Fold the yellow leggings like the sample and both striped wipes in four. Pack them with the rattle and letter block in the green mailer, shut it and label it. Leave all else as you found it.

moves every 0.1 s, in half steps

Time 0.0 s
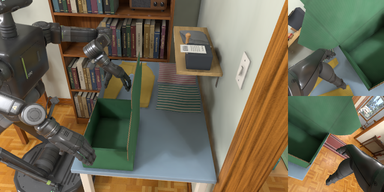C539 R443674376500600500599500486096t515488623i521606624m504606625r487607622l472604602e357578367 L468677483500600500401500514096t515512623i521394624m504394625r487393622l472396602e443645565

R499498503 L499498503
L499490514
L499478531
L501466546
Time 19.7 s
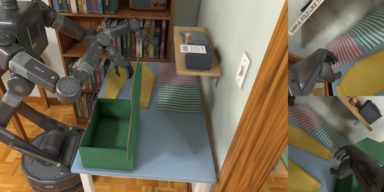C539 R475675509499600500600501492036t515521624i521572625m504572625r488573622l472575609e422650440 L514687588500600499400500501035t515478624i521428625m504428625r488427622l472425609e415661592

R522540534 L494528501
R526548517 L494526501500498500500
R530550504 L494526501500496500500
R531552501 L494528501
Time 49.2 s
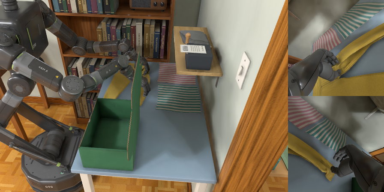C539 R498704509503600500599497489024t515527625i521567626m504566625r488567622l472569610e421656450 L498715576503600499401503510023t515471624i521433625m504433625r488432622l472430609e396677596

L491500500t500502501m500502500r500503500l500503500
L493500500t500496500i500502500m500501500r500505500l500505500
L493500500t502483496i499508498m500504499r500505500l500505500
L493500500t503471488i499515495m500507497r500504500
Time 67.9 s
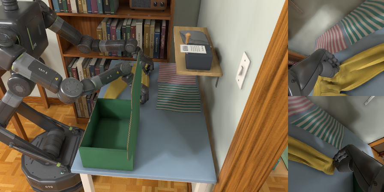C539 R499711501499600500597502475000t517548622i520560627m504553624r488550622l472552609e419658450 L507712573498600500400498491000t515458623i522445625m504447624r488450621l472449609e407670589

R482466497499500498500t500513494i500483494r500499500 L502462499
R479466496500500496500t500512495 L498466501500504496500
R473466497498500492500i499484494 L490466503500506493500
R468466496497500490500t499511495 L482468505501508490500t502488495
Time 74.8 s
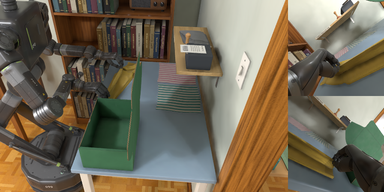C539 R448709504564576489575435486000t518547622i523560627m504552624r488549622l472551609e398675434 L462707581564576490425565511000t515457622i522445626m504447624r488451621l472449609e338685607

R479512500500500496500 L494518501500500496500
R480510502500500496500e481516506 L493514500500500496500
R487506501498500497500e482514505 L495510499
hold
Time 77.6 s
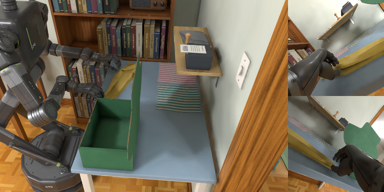C539 R439710505566574488573433487017t515531624i521562625m504563625r488563621l472565609e390681435 L456710582566574490426567511017t515469624i521437625m504437625r488437621l472435609e331684606

R477498504e474514503 L476500502
R479498503e473514501 L477498504
R479496500501500502500t500497500i500503500m500503500r500503500l500503500e472514500 L479496503t500503500i500497500m500497500r500497500l500497500
R491484496501500506500t500496500i500504500m500504500r500504500l500504500e474510492 L487484501500500504500t500504500i500496500m500496500r500496500l500495500
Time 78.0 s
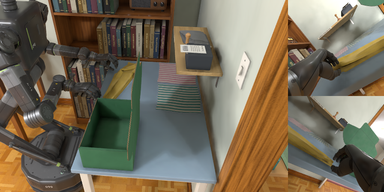C539 R435710506565575488574434487020t515530624i521564625m504564625r488564621l472567609e385683436 L451710583566575490426566511020t515470624i521436625m504436625r488435621l472434609e327682607

R504468491501498511500i500504500r500504500e479502484 L497474499501500511500
R513460486503498514500 L503466498503500514500
R516458484503498514500 L504464500503500517500
R515458487502498515500 L504464500502500515500
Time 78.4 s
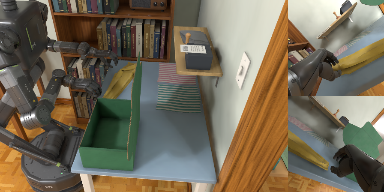C539 R437702503558581490580441487025t515527624i521567625m504567625r488568622l472569609e383683432 L451703583558581492420559512024t515473624i521434625m504433625r488433621l472431609e328680611

R515458487502496515500 L504464500502500515500
R514458485502496515500 L504466500502500515500
R513460486503498514500 L503468498503500514500
R508472491 L502478499503500510500
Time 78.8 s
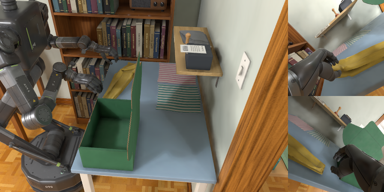C539 R439695501550586493585449487025t515527624i521567625m504567625r488568622l472569609e386680430 L451697583550586493415551513024t515473624i521433625m504433625r488433621l472431609e333678617

R504488495500500504500
hold
hold
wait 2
R503502498
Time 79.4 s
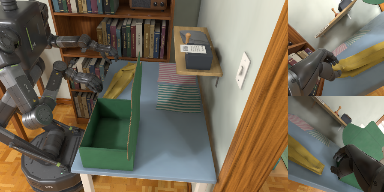C539 R439694501549587493586450488025t515527624i521567625m504567625r488568622l472569609e386680430 L451697583550587493414550513024t515473624i521433625m504433625r488433621l472431609e334678618

L503500498
hold
R502500499
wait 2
L520498511500500509500
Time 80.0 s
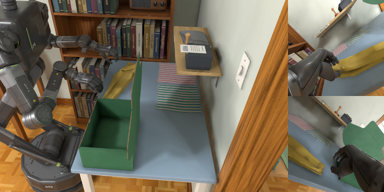C539 R439694501549587493586450488025t515527624i521567625m504567625r488568622l472569609e386680430 L451697583550587493414550513024t515473624i521433625m504433625r488433621l472431609e334678618

L538496527503500517500
L550492536503500521500
L550494536503500521500
L551494533503500521500
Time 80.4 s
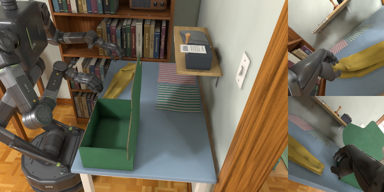C539 R439694501549587493586450488025t515527624i521567625m504567625r488568622l472569609e386680430 L458696589540591494410541513024t515473624i521433625m504433625r488433621l472431609e347674626

L548494532503500521500
L548492532504500523500
L549492534504500523500
L549492534503500521500
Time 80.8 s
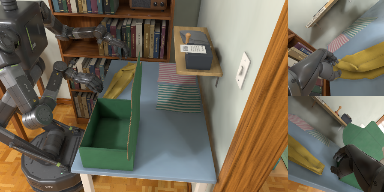C539 R439694501549587493586450488025t515527624i521567625m504567625r488568622l472569609e386680430 L468696596524597497404524514024t515473624i521433625m504433625r488433621l472431609e362669631

L549494534503500521500
L548494532505500520500
L548494532505500520500
L548494532503500521500
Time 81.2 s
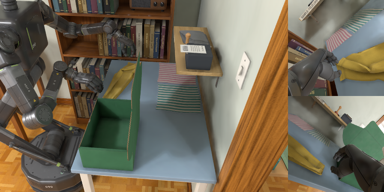C539 R439694501549587493586450488025t515527624i521567625m504567625r488568622l472569609e386680430 L477695604509600499401509514024t515473624i521433625m504433625r488433621l472431609e376664631

L545492530502500520500
L530492520502500512500
L513496506
hold
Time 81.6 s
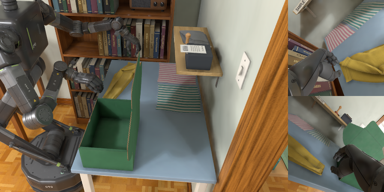C539 R439694501549587493586450488025t515527624i521567625m504567625r488568622l472569609e386680430 L483694608500600500401500515024t515473624i521433625m504433625r488433621l472431609e385661629

hold
hold
hold
hold
L496496498
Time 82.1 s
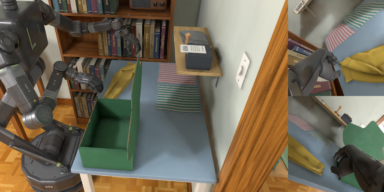C539 R439694501549587493586450488025t515527624i521567625m504567625r488568622l472569609e386680430 L483694608500600500401500515024t515473624i521433625m504433625r488433621l472431609e385661629

hold
hold
hold
hold
Le502522480
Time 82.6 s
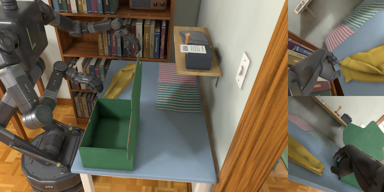C539 R439694501549587493586450488025t515527624i521567625m504567625r488568622l472569609e386680430 L482694608500600500401500514024t515473624i521433625m504433625r488433621l472431609e384661629

Le506542458
Le507554440
L501496497e511550434
Le513546430
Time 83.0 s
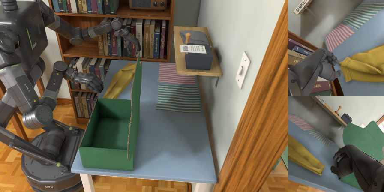C539 R439694501549587493586450488025t515527624i521567625m504567625r488568622l472569609e386680430 L483694608500600500401500515024t515473624i521433625m504433625r488433621l472431609e386670619

Le517540428
Le518536427
Le522530425
L499498498e516518447
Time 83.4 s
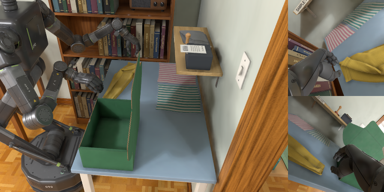C539 R439694501549587493586450488025t515527624i521567625m504567625r488568622l472569609e386680430 L482694608500600500401500515024t515473624i521433625m504433625r488433621l472431609e389678605

Le508506474
hold
hold
hold
L509506492501502502500l501501500
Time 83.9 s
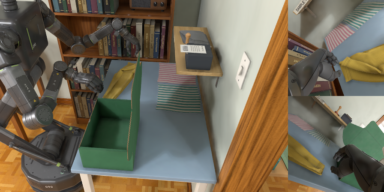C539 R439694501549587493586450488025t515527624i521567625m504567625r488568622l472569609e386680430 L482694608500600500401500515024t515473624i521433625m504433625r488433621l472431609e390678602

L521516484501506502500
L527524478501508502500
L527524478501508502500
L528522480501508502500
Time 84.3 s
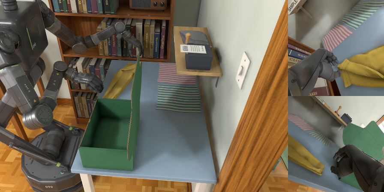C539 R439694501549587493586450488025t515527624i521567625m504567625r488568622l472569609e386680430 L487698605498600501402498519025t515473624i521433625m504433625r488433621l473432609e394677600

L526522481502508503500
L526524481500508504500
L525524479499508503500
L525522479501508502500
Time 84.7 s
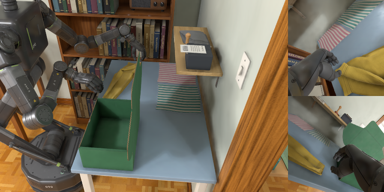C539 R439694501549587493586450488025t515527624i521567625m504567625r488568622l472569609e386680430 L492703601496600501403496524025t515473624i521433625m504433625r488433621l473432609e398675598

L523522480501508502500
L515518487
L506518494
L499516498
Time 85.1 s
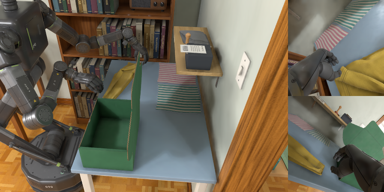C539 R439694501549587493586450488025t515527624i521567625m504567625r488568622l472569609e386680430 L496707598495600501404494528025t515473624i521433625m504433625r488433621l473432609e401673596

L497516499
L499514498
L499516498
L499516498
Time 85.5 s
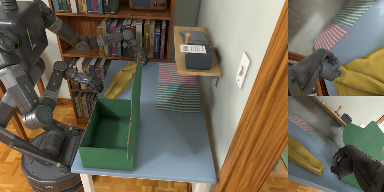C539 R439694501549587493586450488025t515527624i521567625m504567625r488568622l472569609e386680430 L496711598495600501404495528025t515473624i521433625m504433625r488433621l473432609e400674596

L497516499
hold
L499502498
hold
hold
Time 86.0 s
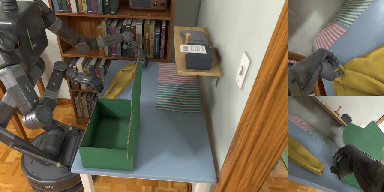C539 R439694501549587493586450488025t515527624i521567625m504567625r488568622l472569609e386680430 L496714598495600501404495528025t515473624i521433625m504433625r488433621l473432609e400674596

hold
L497498499t500498500i500501500m500501500r500505500l500504500
L496498500t500493498i500503499m500502499r500506500l500505500
L494498501t500496500i500504500m500504500r500503500l500503500
L494498501t500497500i500502500m500501500r500503500l500503500
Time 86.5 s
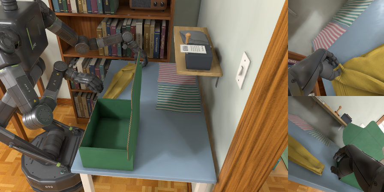C539 R439694501549587493586450488025t515527624i521567625m504567625r488568622l472569609e386680430 L495714598495600501404495528017t515468624i521437625m504436625r488438621l473436609e400675596

L494498501t500502501m500501500r500501500l500501500
Lt500497500i500504500m500505500r500503500l500503500
L496496500m500505500
L494498501t500496500i500504500m500505500r500504500l500504500
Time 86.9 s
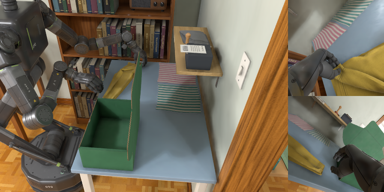C539 R439694501549587493586450488025t515527624i521567625m504567625r488568622l472569609e386680430 L494714599495600501404495528011t515466624i521440625m504441625r488441621l473439609e399675596

L494498501t500496500i500504500m500504500
L494498501t500498500i500501500m500501500r500505500l500504500
Lt500493498i500504499m500502499r500505500l500505500
L496498500t501487496i500507498m500504499
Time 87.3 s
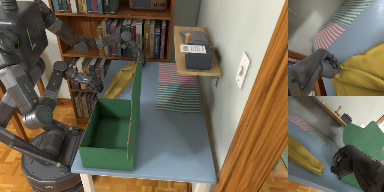C539 R439694501549587493586450488025t515527624i521567625m504567625r488568622l472569609e386680430 L493714599495600501404495528002t516461623i521444625m504443625r487447622l472444609e398676597

Lt501488496i500507498m500504499
Li500506498r500501500l500501500
Lt501492497m500502499r500502500l500502500
hold
hold
Li499507498
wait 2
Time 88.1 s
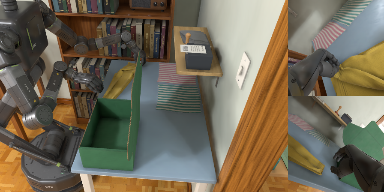C539 R439694501549587493586450488025t515527624i521567625m504567625r488568622l472569609e386680430 L493714599495600501404495528000t515456622i521444625m504447624r487449622l472448609e398676597

L494492501501500497500i499507497
L490486503499500494500
L490484506498500492500
L490484506498500492500m500502500
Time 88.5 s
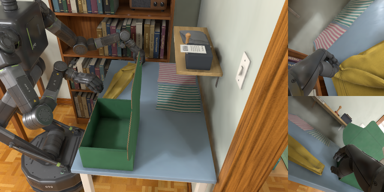C539 R439694501549587493586450488025t515527624i521567625m504567625r488568622l472569609e386680430 L492712600498600501404498528000t515456622i520445625m504447624r487449622l472448609e395677597

L490484506498500492500
L491484505498500492500
L491486505499500494500r500501500
L491486505499500494500l500501500
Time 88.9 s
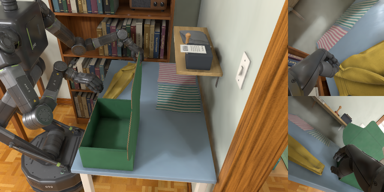C539 R439694501549587493586450488025t515527624i521567625m504567625r488568622l472569609e386680430 L491710601503600499404503528000t515456622i520445625m504447625r487449622l472448609e392679598

L492490502
hold
hold
hold
L496494505498496497500
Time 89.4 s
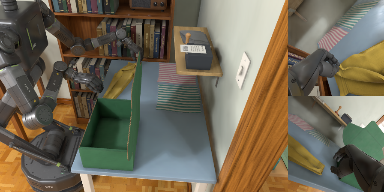C539 R439694501549587493586450488025t515527624i521567625m504567625r488568622l472569609e386680430 L490708601505600499404505528000t515456622i520445625m504448624r487450622l472449609e391679599

L492490509498492492500
L486488512498490488500
L486488512498490488500
L486486512498490488500
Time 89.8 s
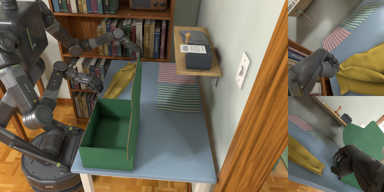C539 R439694501549587493586450488025t515527624i521567625m504567625r488568622l472569609e386680430 L488707604512599498403512522000t515456622i520445625m504448624r487450622l472449609e386682599

L486486512499490489500
L486488512499490489500
L486490512499490489500
L485494513498490488500
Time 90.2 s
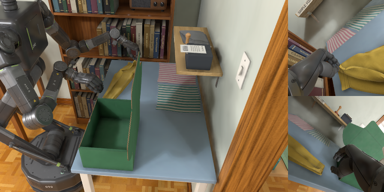C539 R439694501549587493586450488025t515527624i521567625m504567625r488568622l472569609e386680430 L486704606519598497403520515000t515456622i520445625m504448624r487450622l472449609e381684598

L485498513498490488500
L482502513498490488500
L482504513500490488500
L484504512500490488500
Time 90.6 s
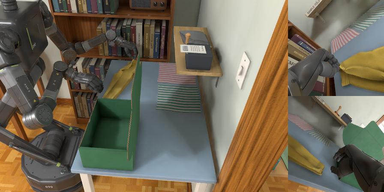C539 R439694501549587493586450488025t515527624i521567625m504567625r488568622l472569609e386680430 L483705609528596498404528508000t515456622i520445625m504448624r487450622l472449609e375687596

L484504512499490487500
L482504513499490487500
L482504513499490487500
L484506509500492488500
